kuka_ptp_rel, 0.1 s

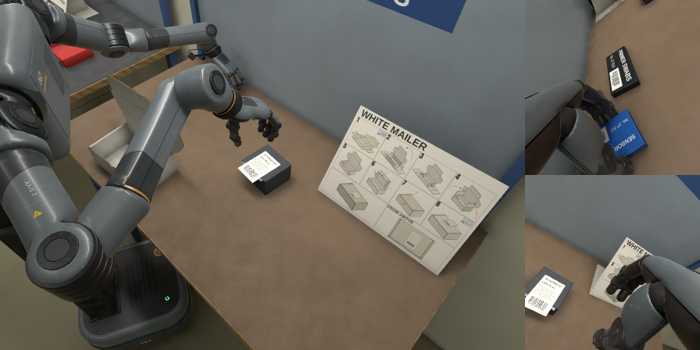R joints 34 81 -28 134 63 -70 48, 526 -211 1211, 0 0 -100, 97 25 0, 52, tips 17 13 123, 27 81 125, 6 81 124, -16 81 121. L joints 30 36 -7 49 74 -65 -69, 612 406 876, 0 -2 -100, -66 75 -1, 54, tips 17 -10 123, 27 -80 124, 6 -80 124, -16 -81 121. Torso joints 816. Base. Camera 360 -792 1811, 20 59 -78, 95 -32 0

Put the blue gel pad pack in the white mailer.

R: PTP_REL {A1 -0.14, A2 0.15, A3 0.14, A4 0.12, A5 0.05, A6 0.08, A7 0.04}
R: GRIP(51.6)
L: PTP_REL {A1 -0.73, A2 0.33, A3 0.16, A4 1.78, A5 -0.19, A6 -0.36, A7 1.06}
L: GRIP(38.8)
